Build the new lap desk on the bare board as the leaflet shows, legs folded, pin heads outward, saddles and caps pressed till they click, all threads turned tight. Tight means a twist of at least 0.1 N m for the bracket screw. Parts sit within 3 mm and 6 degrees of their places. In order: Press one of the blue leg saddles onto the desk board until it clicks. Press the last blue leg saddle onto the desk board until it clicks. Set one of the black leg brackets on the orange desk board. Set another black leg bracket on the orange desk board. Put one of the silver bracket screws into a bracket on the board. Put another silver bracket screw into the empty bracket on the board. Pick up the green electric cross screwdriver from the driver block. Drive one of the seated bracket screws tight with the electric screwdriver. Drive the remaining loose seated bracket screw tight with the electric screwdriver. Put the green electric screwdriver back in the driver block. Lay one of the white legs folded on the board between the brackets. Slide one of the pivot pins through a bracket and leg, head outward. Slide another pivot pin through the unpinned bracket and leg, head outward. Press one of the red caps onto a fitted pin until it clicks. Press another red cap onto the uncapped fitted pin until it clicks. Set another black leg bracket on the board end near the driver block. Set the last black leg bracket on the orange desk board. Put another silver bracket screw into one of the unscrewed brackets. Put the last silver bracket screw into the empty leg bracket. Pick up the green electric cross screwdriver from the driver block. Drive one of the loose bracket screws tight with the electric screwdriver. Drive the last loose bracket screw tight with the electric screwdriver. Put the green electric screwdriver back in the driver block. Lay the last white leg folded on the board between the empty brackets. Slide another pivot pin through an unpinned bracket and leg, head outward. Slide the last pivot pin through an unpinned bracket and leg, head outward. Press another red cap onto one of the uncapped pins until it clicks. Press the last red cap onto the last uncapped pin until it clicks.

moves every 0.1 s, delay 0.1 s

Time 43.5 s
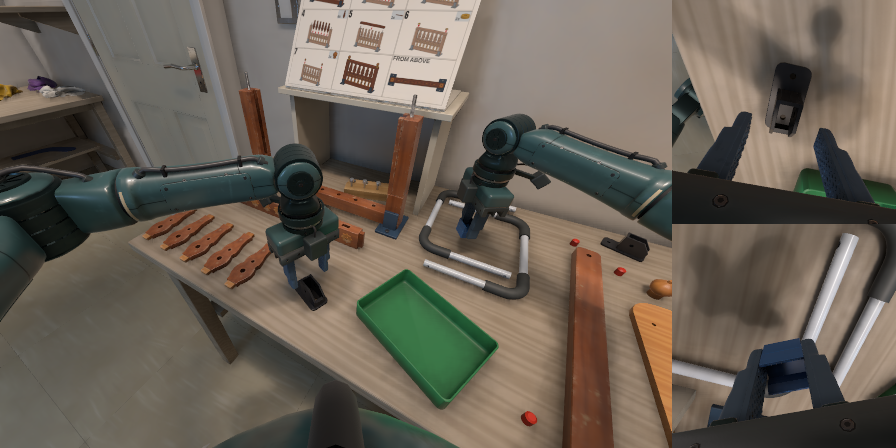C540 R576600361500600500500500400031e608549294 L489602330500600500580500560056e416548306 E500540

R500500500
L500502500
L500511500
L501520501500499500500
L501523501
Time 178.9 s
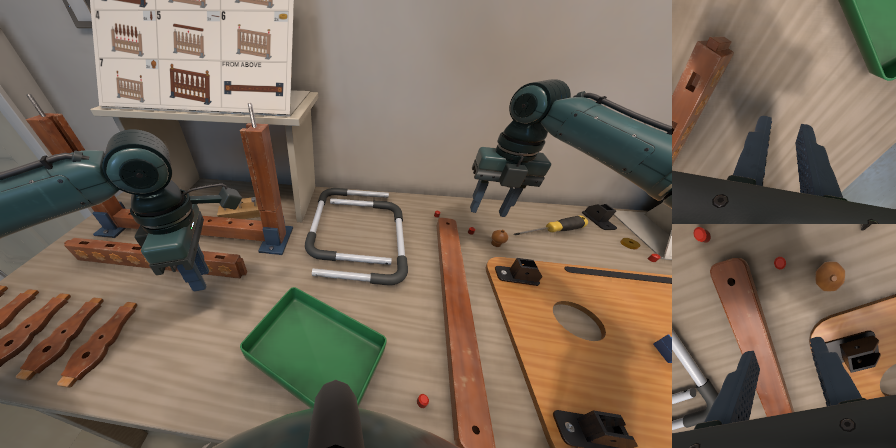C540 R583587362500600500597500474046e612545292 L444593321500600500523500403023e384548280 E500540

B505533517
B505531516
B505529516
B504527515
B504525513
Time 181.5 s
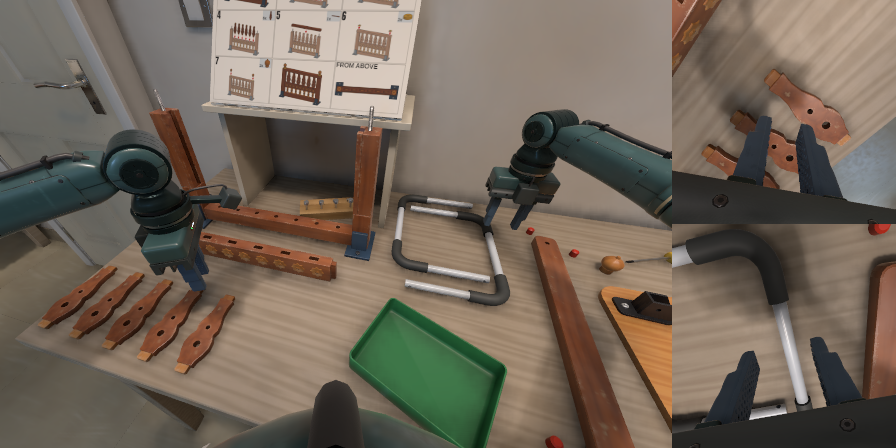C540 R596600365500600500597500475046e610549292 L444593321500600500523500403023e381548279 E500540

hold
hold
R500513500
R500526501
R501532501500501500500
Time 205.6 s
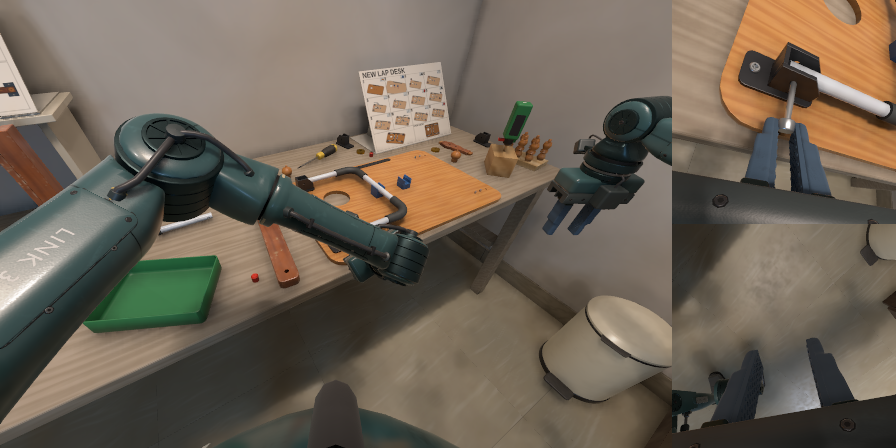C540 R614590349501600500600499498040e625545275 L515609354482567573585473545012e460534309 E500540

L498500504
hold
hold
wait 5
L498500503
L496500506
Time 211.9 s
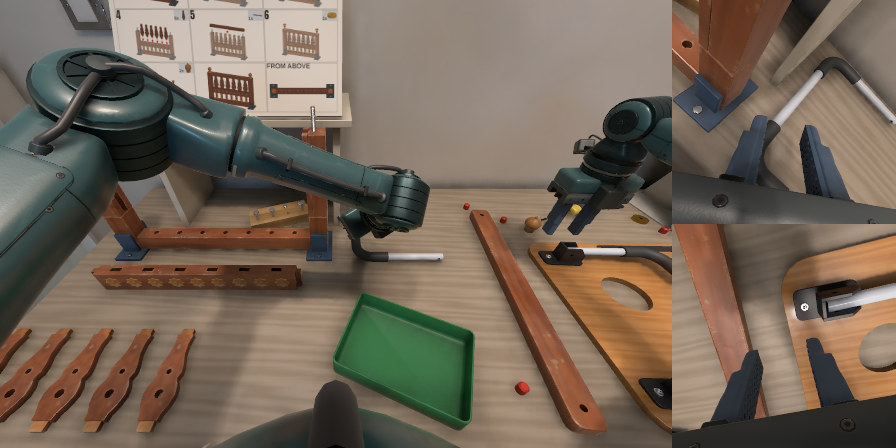C540 R614589349501600500600499498040e625545275 L513588359482566573585473545031e454521308 E500540

hold
hold
hold
L486495489498507502500
L471489479496514504500
L461487476496517504500
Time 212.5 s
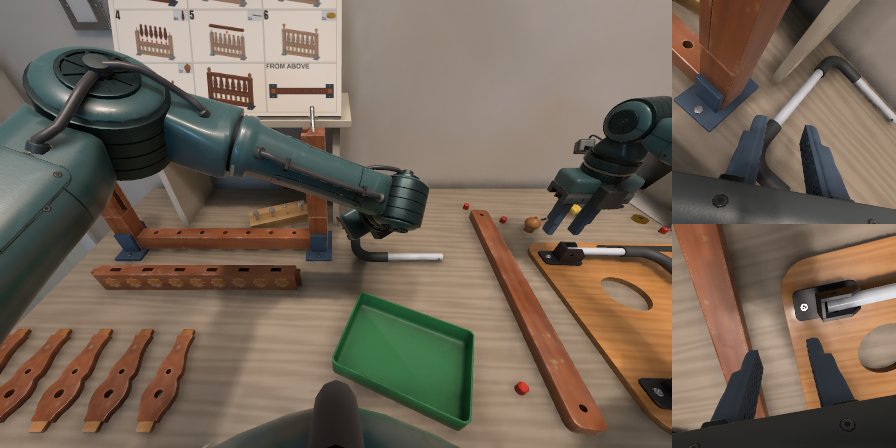C540 R614590349501600500600499498040e624545275 L511588357483567573587475543031e451520308 E500540

L460491481496517504500
L459493488497517504500
L458494495499517504500e444489481
L460496504501517504500e447493479
L464498512502517504500
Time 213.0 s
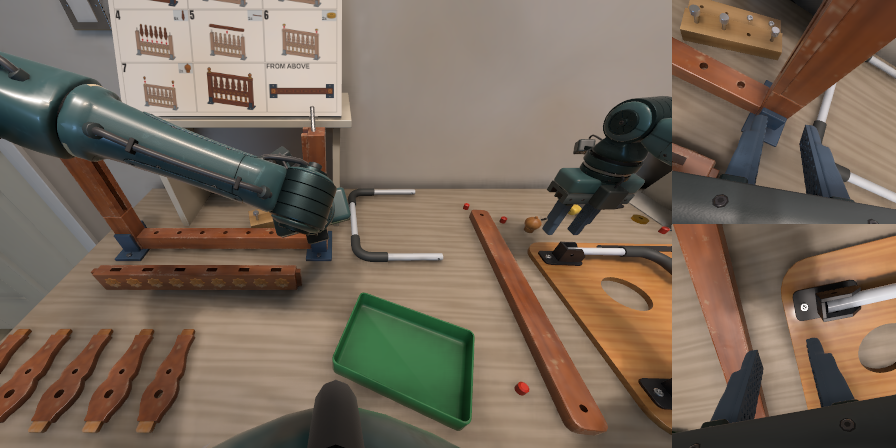C540 R614590349501600500600499498040e625545275 L490583349500570572597484515031e422512301 E500540

L469501521504517503500
L475504529506517503500
L482510537507516503500
L488514542507516503500e486526501
L494520544508514503500e494530507
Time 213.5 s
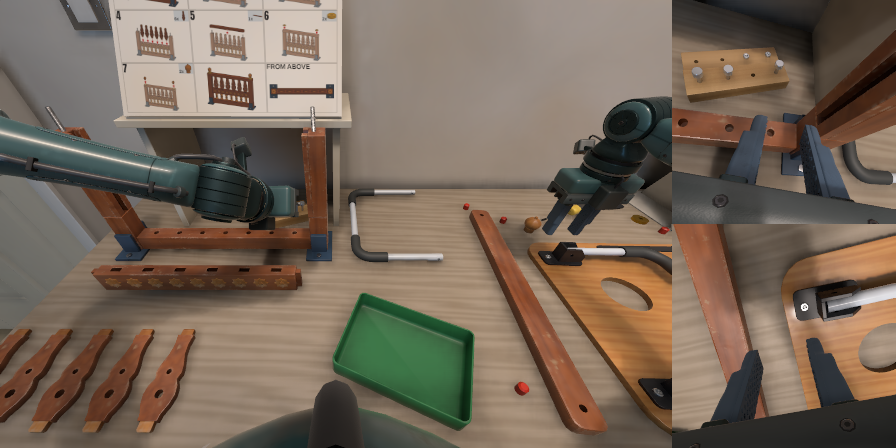C540 R614590349501600500600499498040e625545275 L475584361519564574598491484031e402516293 E500540

L499523545509513503500e504528512
L504525544508513503500e511528515
L506525541508512502500e513528515
L504517526505507501500e509521510
L503506510e504509504
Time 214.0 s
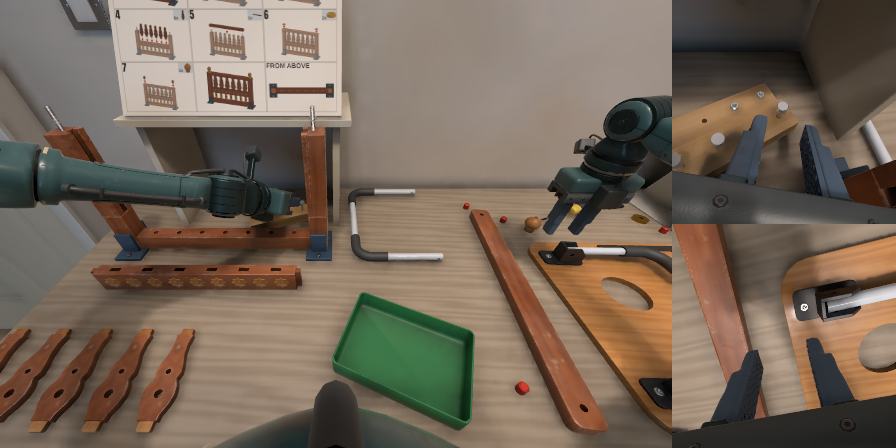C540 R614589349501600500600499498040e625545275 L474596384534556576591500459031e404530299 E500540

L502499501e501502501
Le500500500
hold
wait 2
L501500500
hold
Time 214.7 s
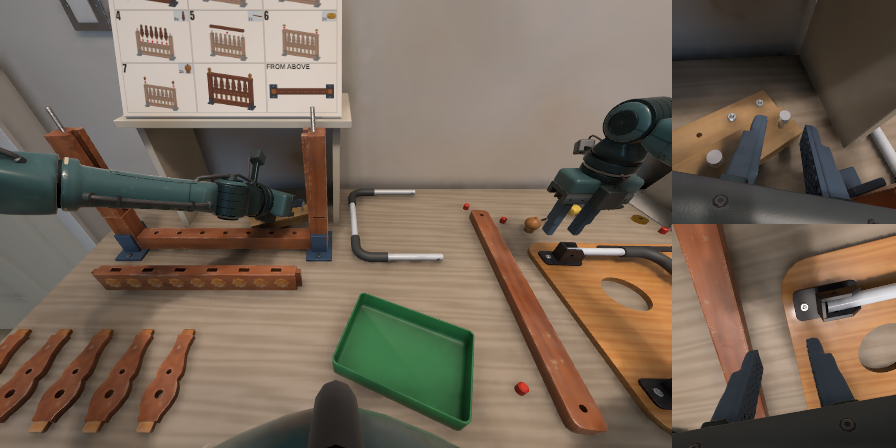C540 R614590349501600500600499498040e625545275 L475598386535555576590501457031e405533300 E500540

hold
hold
L504506508501500500500
L508512516
L509515517
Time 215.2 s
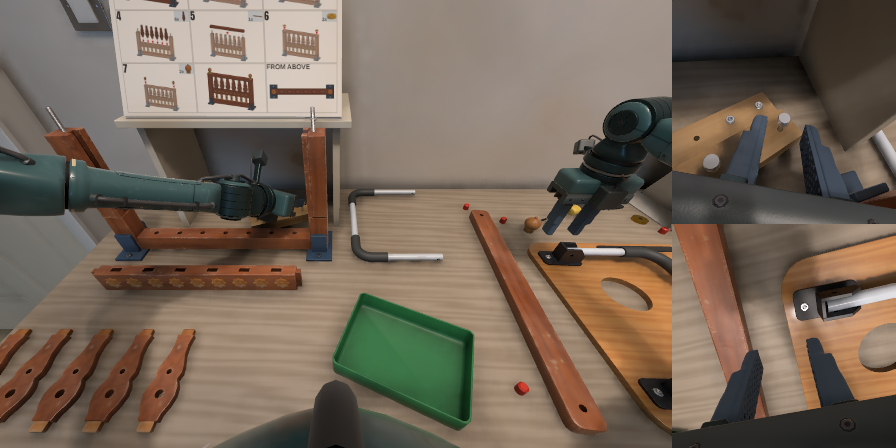C540 R614590349501600500600499498040e625545275 L476599388535554576590501457031e406534301 E500540

L508511515501500500500
L506509512
L505507510
L503504506
hold
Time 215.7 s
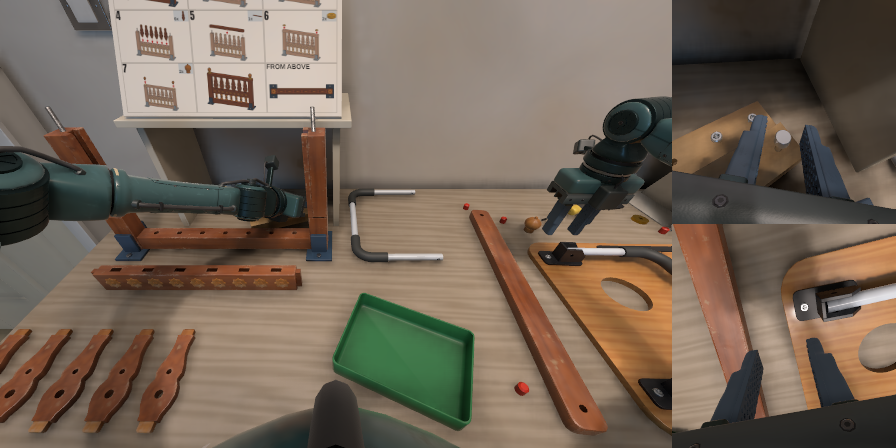C540 R614590349501600500600499498040e625545275 L480605395535553577590502457031e413539305 E500540

L499500500
hold
hold
hold
L500500500500500500469
hold
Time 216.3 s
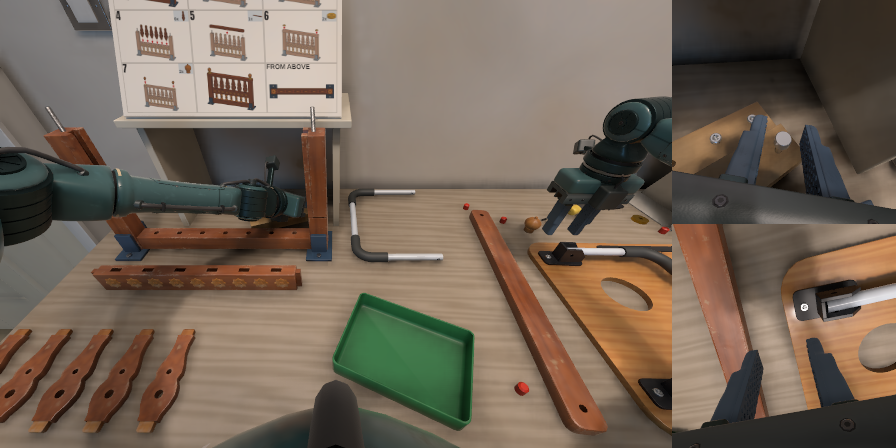C540 R614590349501600500600499498040e625545275 L480605395535553577590502457031e414540305 E500540

hold
hold
hold
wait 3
L500493500
L500487500
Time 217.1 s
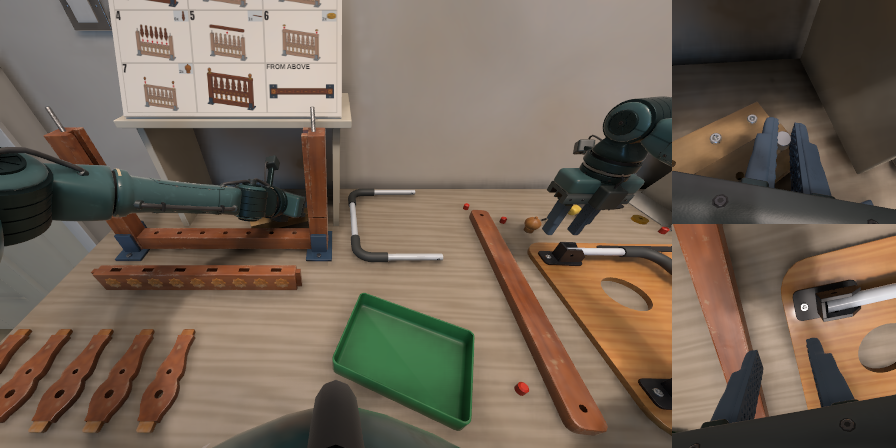C540 R614590349501600500600499498040e625545275 L480605395535553577590502457012e414540305 E500540

L500483500
L500483497499499500500
L496483479498497498500
L491482460498494496500
L489481450497493495500
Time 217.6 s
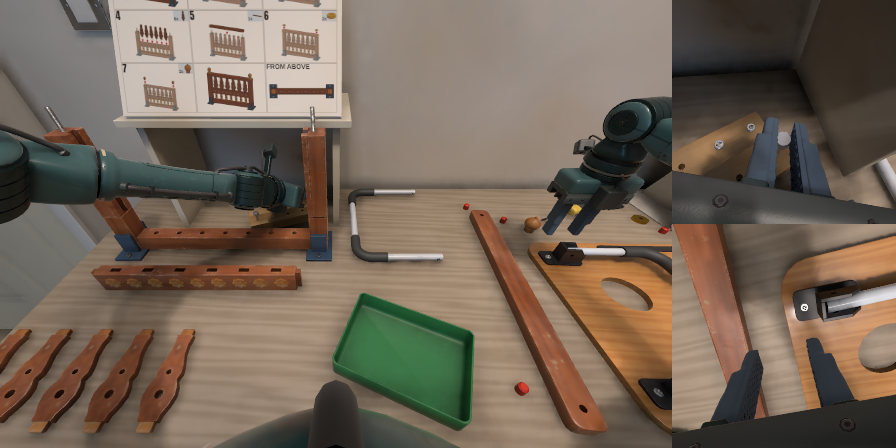C540 R614590349501600500600499498040e625545275 L479597392534554577591500459012e411532303 E500540

L490481448496492494500
L491482449495490494500
L491483452493489494500
L493485459490488494500
L495488466488487495500
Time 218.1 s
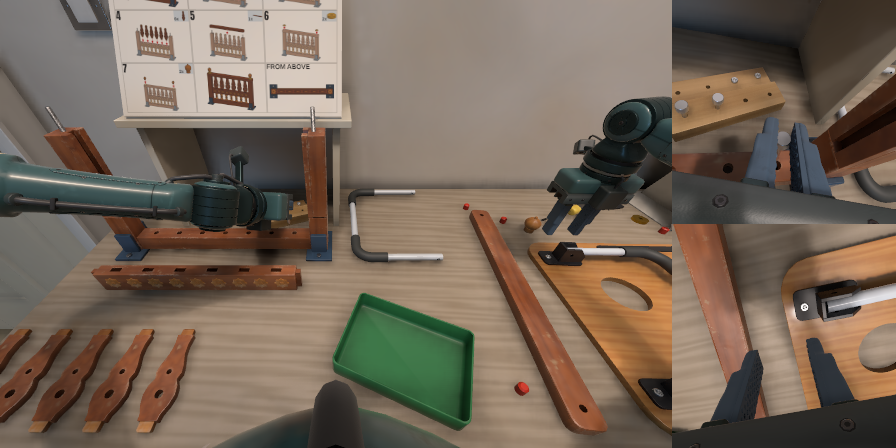C540 R614590349501600500600499498040e625545275 L474587366527557578596488475012e396528293 E500540

L497490474486487496500
L497491480485487497500
L497492483485488499500
L497492483485488500500
L497491484484488500500e511481500
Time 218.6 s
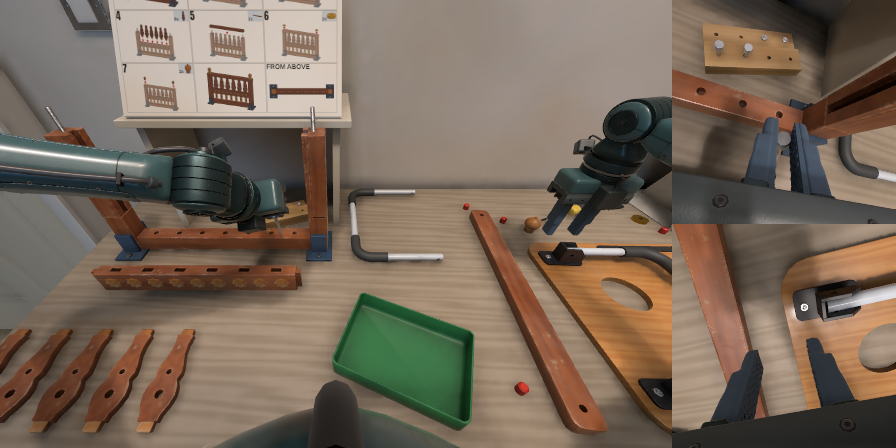C540 R614590349501600500600499498040e625545275 L471582353514573567598479502012e396519290 E500540

L497491484484488501500
L496490484485488502500
L495489483485489502500
L495488482485489503500
L496487482485489504500
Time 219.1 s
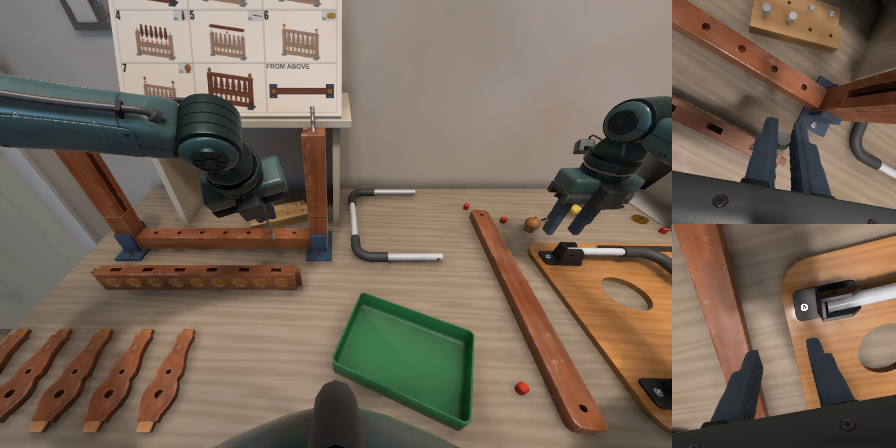C540 R614590349501600500600499498040e625545275 L469576344500589546595485528012e401511290 E500540

L496486482485488504500
L495486483486489504500
L497492489490493503500
L499497496
hold
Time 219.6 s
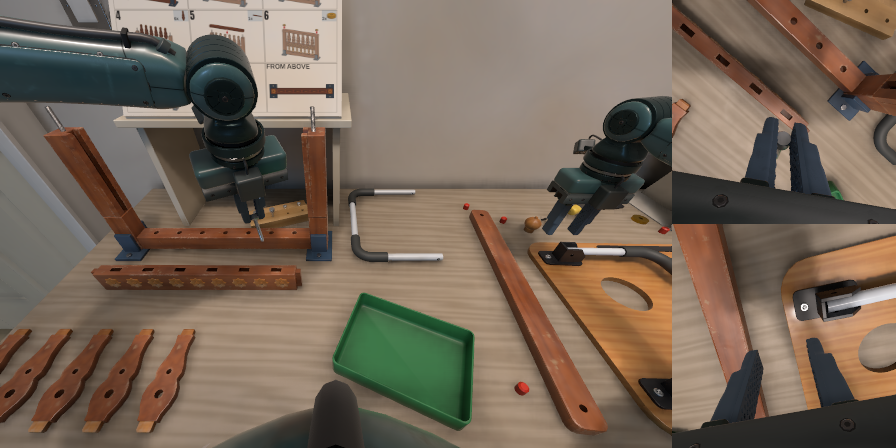C540 R614590349501600500600499498040e625545275 L467570336488597523588500548012e406507291 E500540

hold
hold
hold
B500498499
B500495497
B500492494
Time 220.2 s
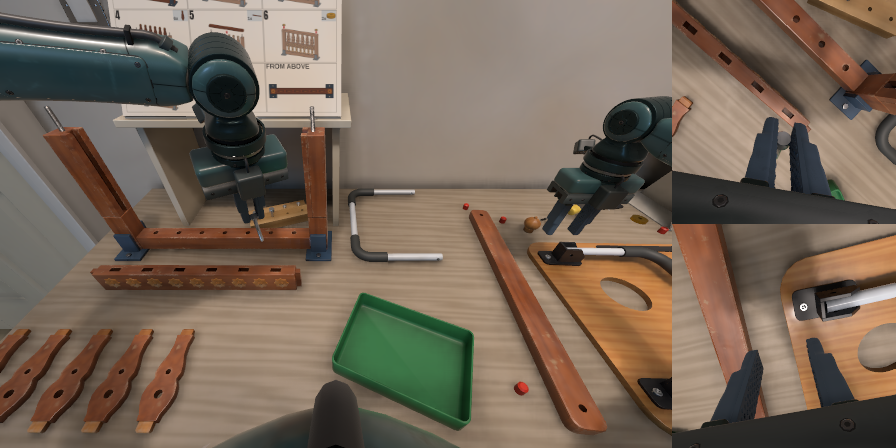C540 R614590349501600500600499498040e625545275 L467570336488597522588500548012e406507291 E500540

B501489491
B501485489
B502482487
B502479485
B502476483
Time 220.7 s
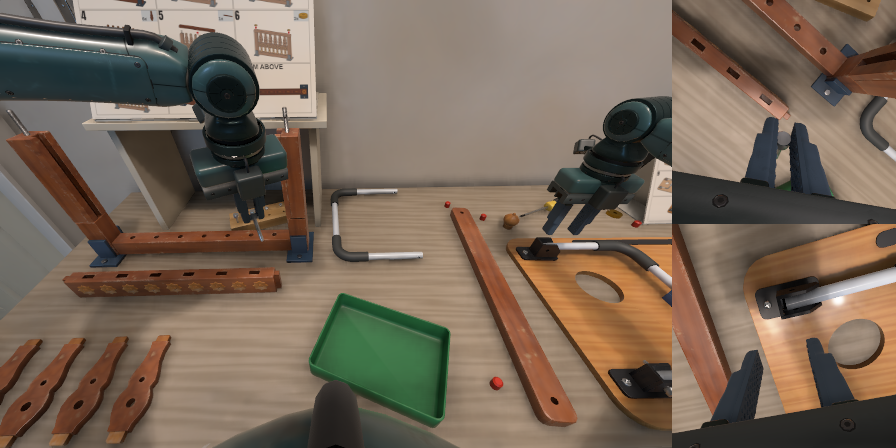C540 R614590349501600500600499498040e623545276 L467570336487597522588500548012e405507290 E500540

B501473481
B501471479
B502469477
B502467476
B502465474
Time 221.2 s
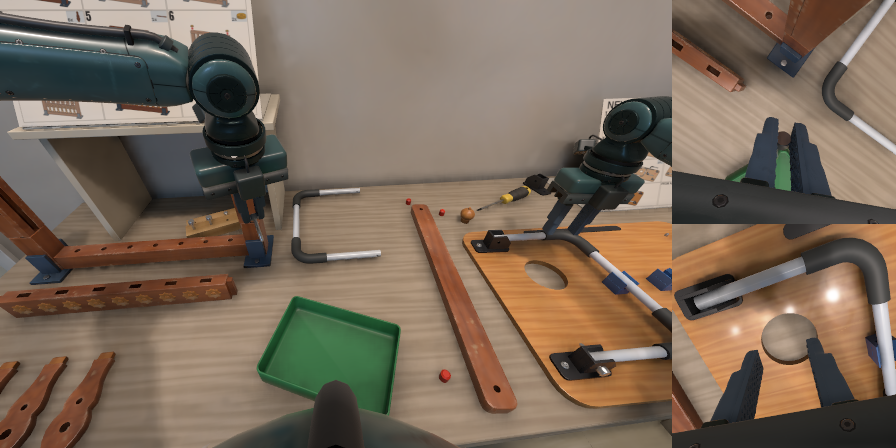C540 R614590349501600500600499498040e623545276 L467570336487597522588500548012e404507290 E500540

B502463473
B502462472
B502461472
B502460471
B502459471
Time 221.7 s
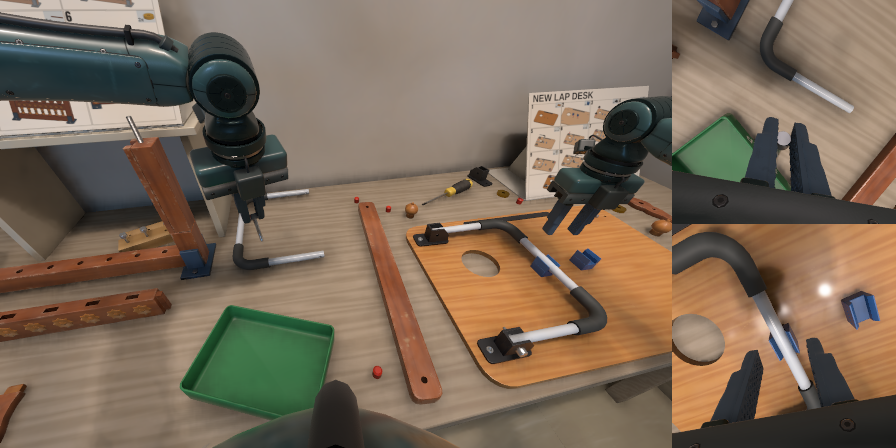C540 R614590349501600500600499498040e622545276 L467570336487597522588500548012e403507290 E500540

B502459470
B502459470
B502460470
B502460471
B502461472
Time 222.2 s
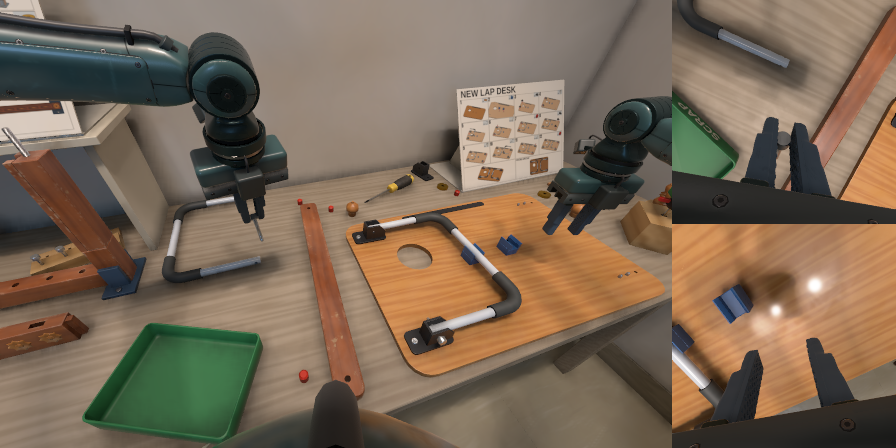C540 R614590349501600500600499498040e622545276 L467570336487597522588501548012e403507290 E500540

B502462473
B502464474
B502466475
B502468476
B502470478
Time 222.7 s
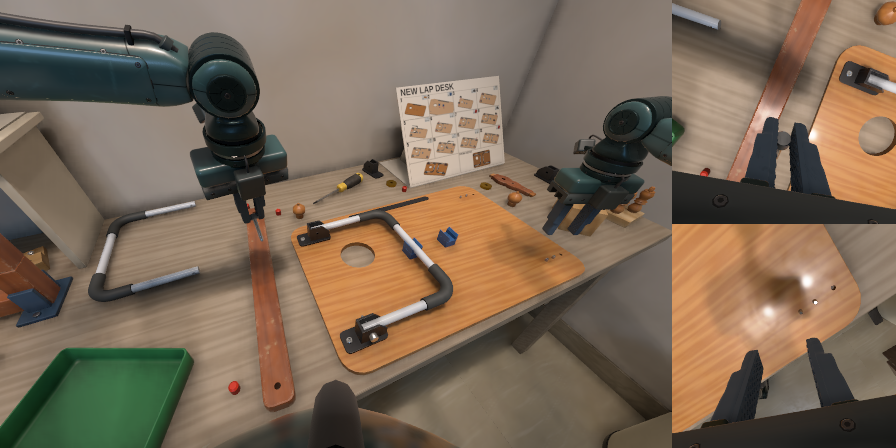C540 R614590349501600500600499498040e622545276 L467570336487597522588501548012e404507290 E500540

B502472480
B502474482
B501477483
B501481485
B501484488
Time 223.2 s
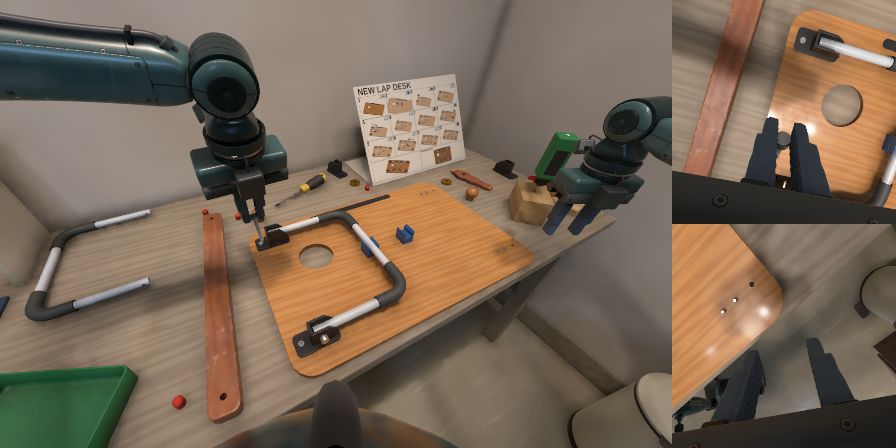C540 R614590349501600500600499498040e623545276 L467570336487597522588501548012e404507290 E500540

B501487491
B501490493
B501493495
hold
hold
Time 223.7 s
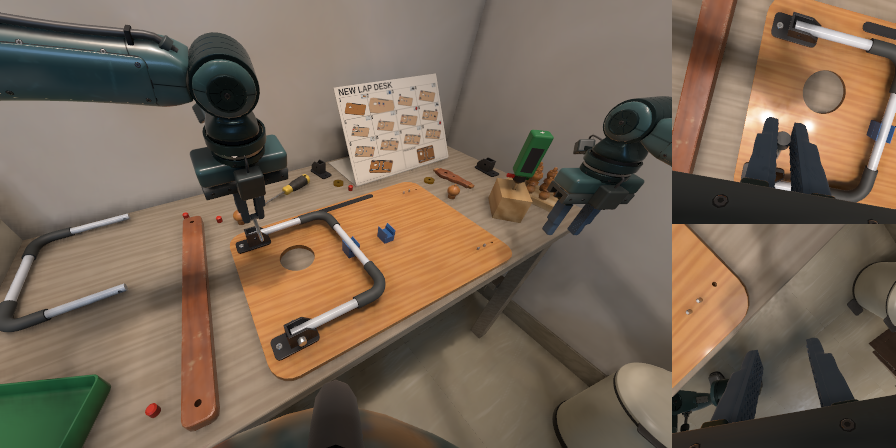C540 R614590349501600500600499498040e624545275 L467570336487597522588500548012e406507291 E500540

hold
hold
hold
L501510521
L503520542
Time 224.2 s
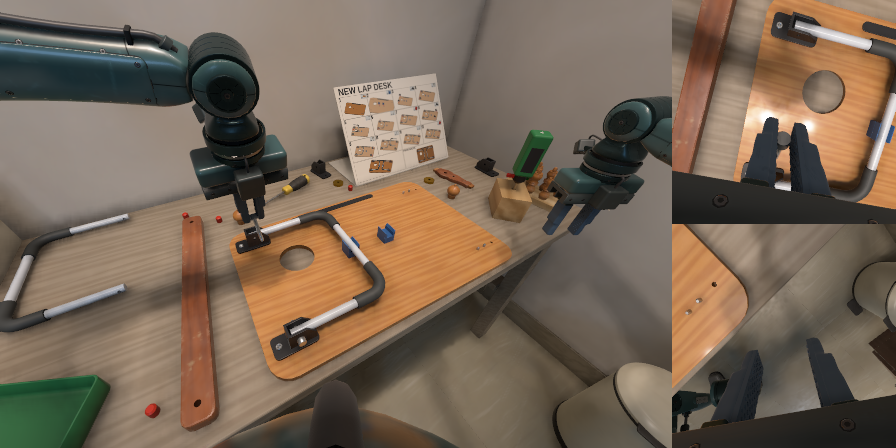C540 R614590349501600500600499498040e625545275 L467570336487597522588500548012e406507291 E500540

L503526552500500500500e520518521
L502526551e521518519
L500526551502501499500e521520518
L498528551e521524518
L493531548e521526517
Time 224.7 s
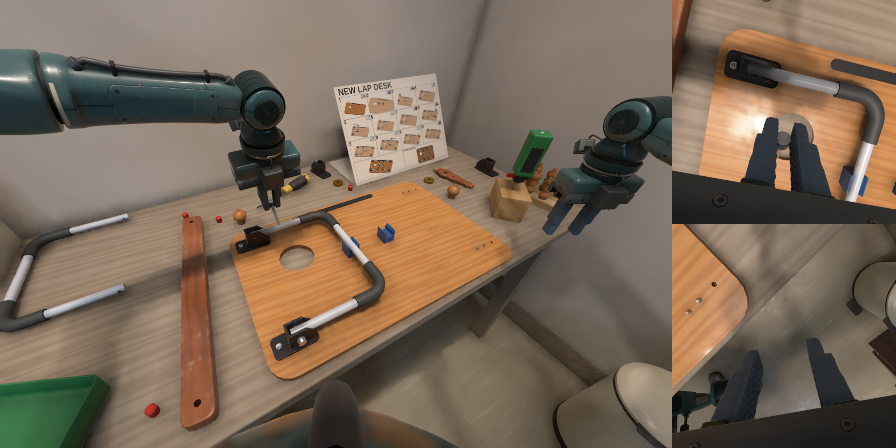C540 R614590349501600500600499498040e625545275 L468583362488597522588500547012e416516301 E500540

L490531542
L492520526
L497507510
hold
L500500500
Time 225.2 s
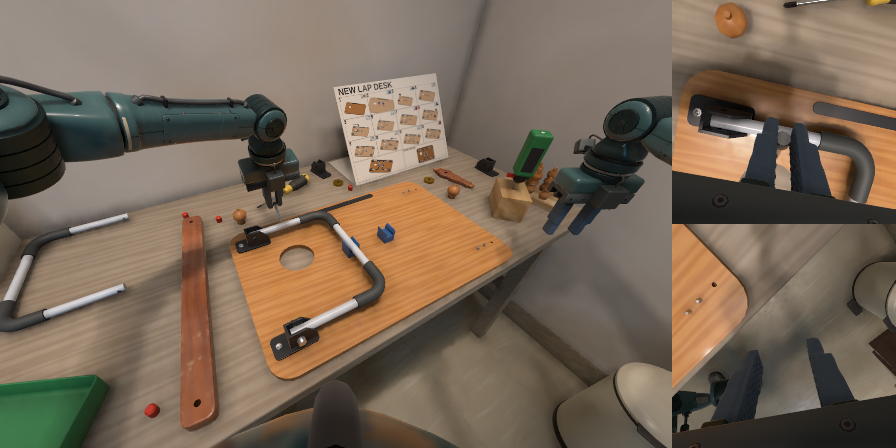C540 R614589349501600500600499498040e625545275 L465593377488597523588499547012e423526307 E500540

L499502500500500501508
L496510498
L493518497
L493518499
L496512502
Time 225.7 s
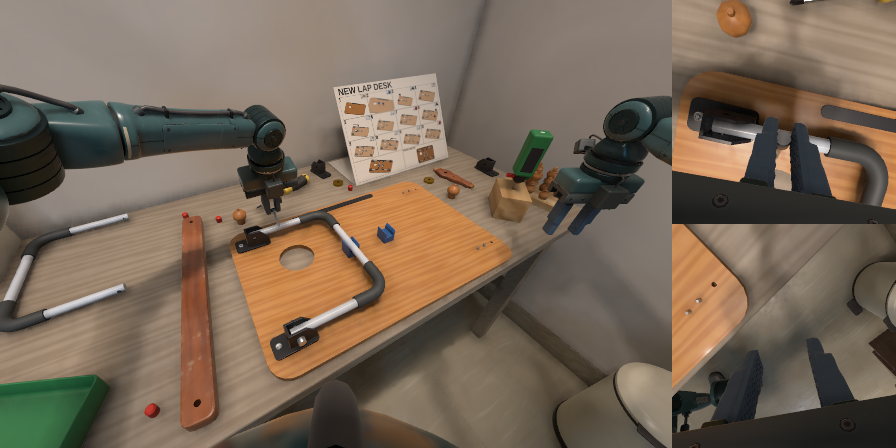C540 R614589349501600500600499498040e625545275 L463598376487596523588500547013e422528307 E500540

L498507505
L498504506
L497503505
L497504505
L497505505
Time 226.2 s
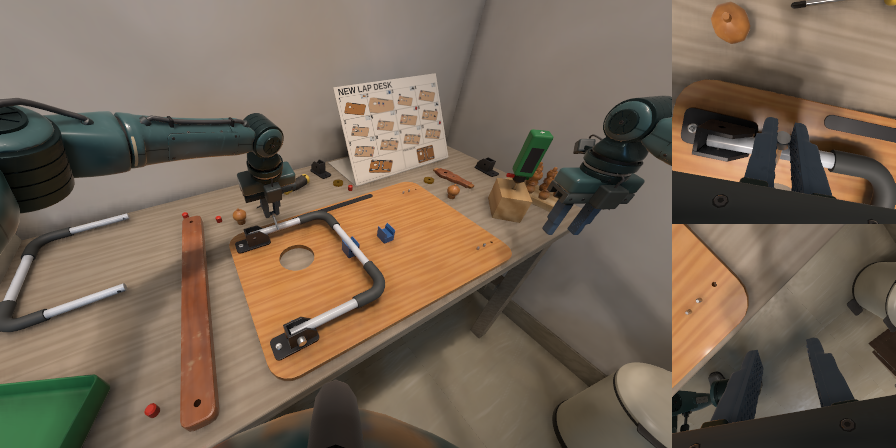C540 R614589349501600500600499498040e625545275 L461601378488596523588500547013e423530307 E500540

L498506505
L498506504
L498506504
L498506503
L499506503
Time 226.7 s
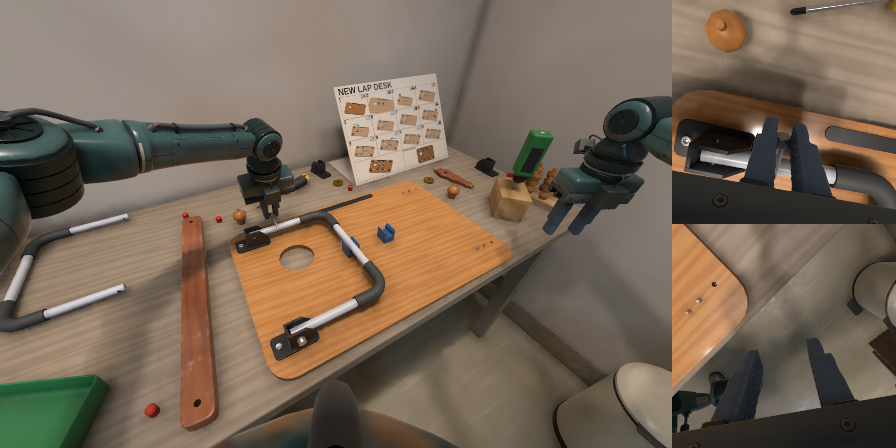C540 R614589349501600500600499498040e625545275 L460604380487596523588500547013e423533308 E500540

L499504502
hold
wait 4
L499500500
hold
hold
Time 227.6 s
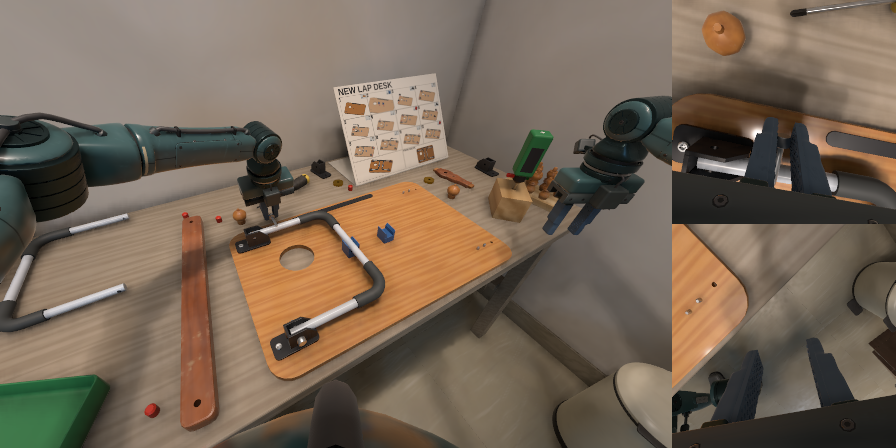C540 R614590349501600500600499498040e625545275 L460605381487596523588500547013e424534308 E500540

hold
L499498501500500500490
L496497503
L486498506e497497499
L476501507
L472503503
L475506498
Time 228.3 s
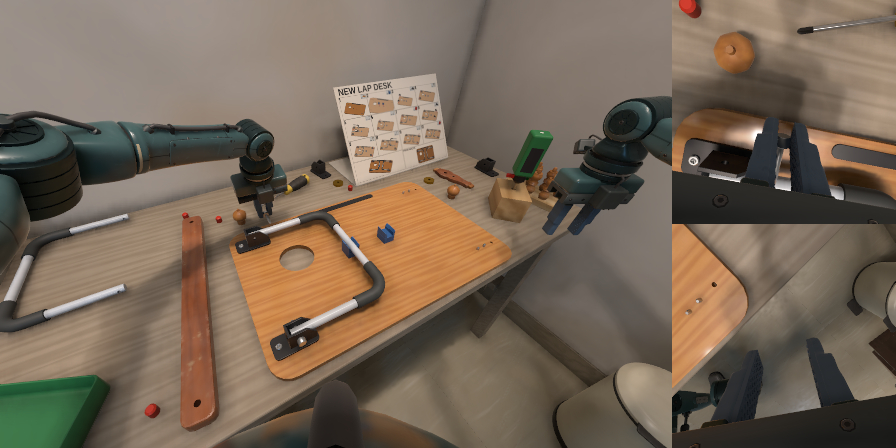C540 R614590349501600500600499498040e625545275 L454605383487596523588500547012e422534308 E500540

L479507494
L482508492
L489505494
hold
L500500500
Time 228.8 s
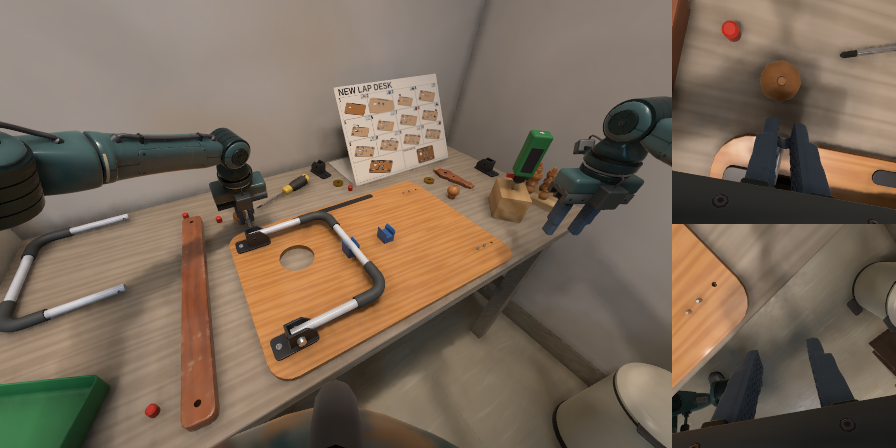C540 R614590349501600500600499498040e625545275 L444608380487596523588500547012e414535305 E500540

L500500500
hold
L501499499500501500500
L503499498
L503499496500501500500
L503500494
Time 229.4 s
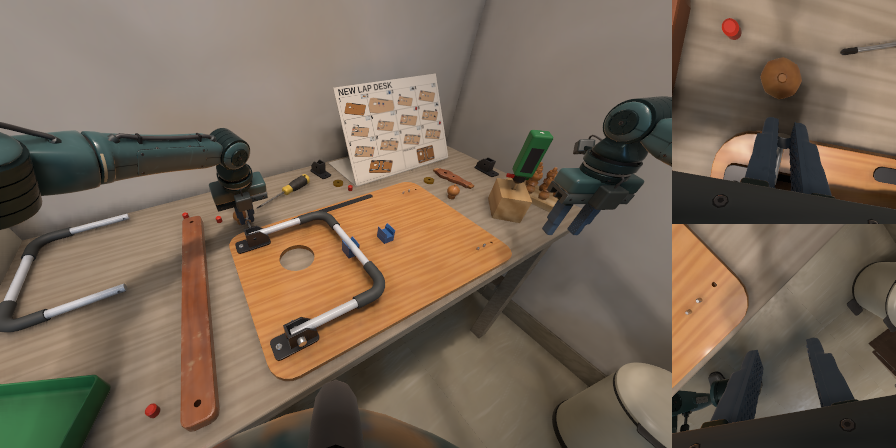C540 R614590349501600500600499498040e625545275 L445608380488596523589500546012e413534305 E500540

L503500494
L503500494
L502500497
hold
hold
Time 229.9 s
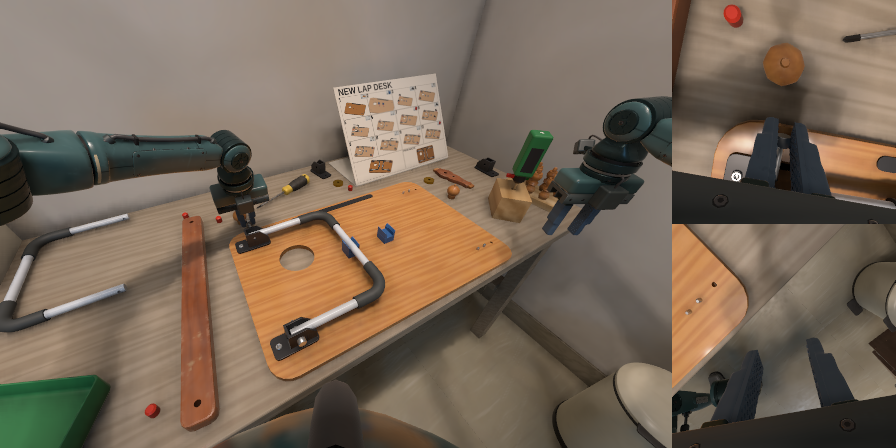C540 R614590349501600500600499498040e625545275 L446608377488596523589500546012e412534304 E500540

L502500496
L504500492
L505500490
L505500491e498494498
L505500491
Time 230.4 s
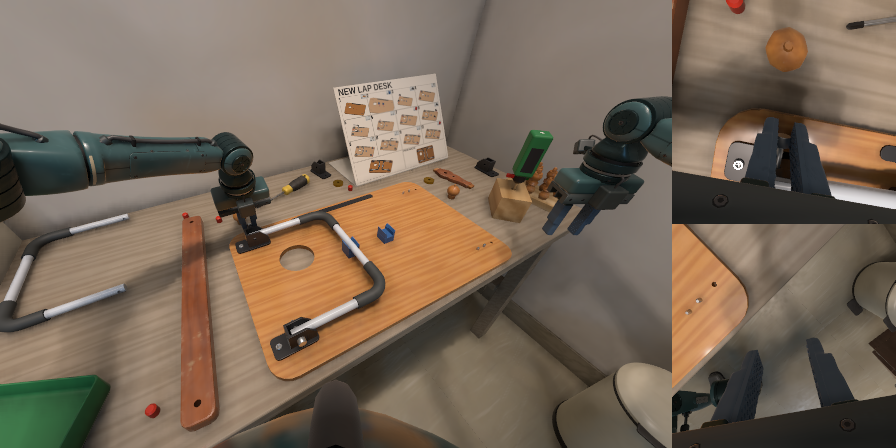C540 R614590349501600500600499498040e625545275 L448608374488596523589500545012e411533303 E500540

L505500491499500499500
hold
L501500498
hold
hold
L500500500500500500513
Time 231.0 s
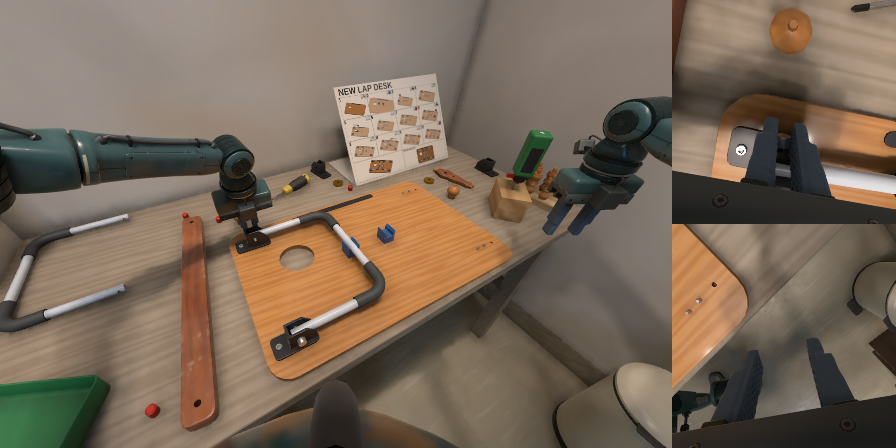C540 R614590349501600500600499498040e625545275 L449608371489597523589500546012e410531303 E500540

hold
hold
hold
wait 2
L498497503
L496492507501500500503
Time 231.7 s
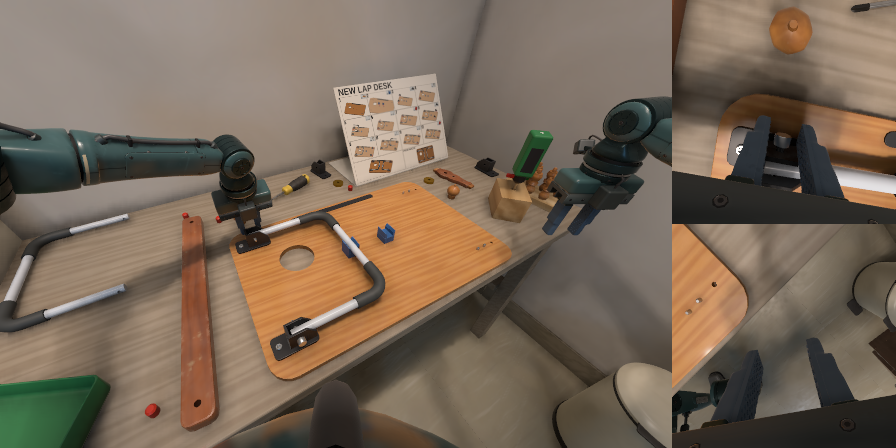C540 R614590349501600500600499498040e625545275 L449608371489597523589500546025e410531303 E500540

L491479509502500500500
L483469508503500501506
L467473508507499502500e481486487
L454486509510498503506e473493482
L446498510511498504500e472498481
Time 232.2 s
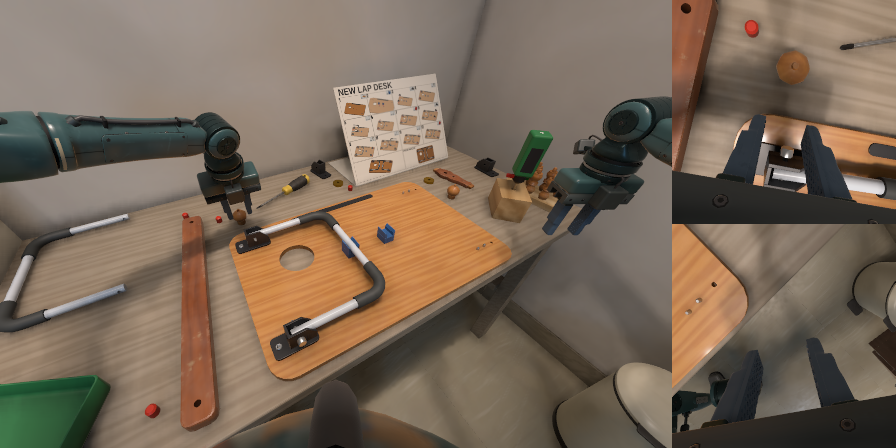C540 R614590349501600500600499498040e625545275 L441598375487595528589499546033e406527300 E500540

L445504511512498505500
L445508512513498507500
L447513513513498509500
L449517516514497510500e486519492
L453518517514497511500
